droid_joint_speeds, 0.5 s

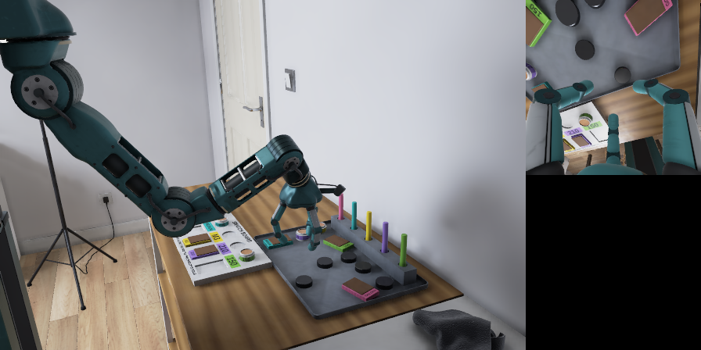R joints 12 30 91 30 -93 139, 569 -47 118, -1 0 -100, -79 -62 0, 68, tips 0 -43 152, 36 21 152, -36 21 152. Torso joints 687. Base. Camera 170 -941 618, 31 89 -32, 94 -34 -6

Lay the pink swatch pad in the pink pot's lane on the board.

[0.13, 0.35, -0.53, -0.31, 0.39, 0.39, 0.54, 0.000, 0.000, 0.000, 0.000, 0.000, 0.000, 0.000, 0.000, 0.000, 0.000, 0.000, 0.000, 0.000]
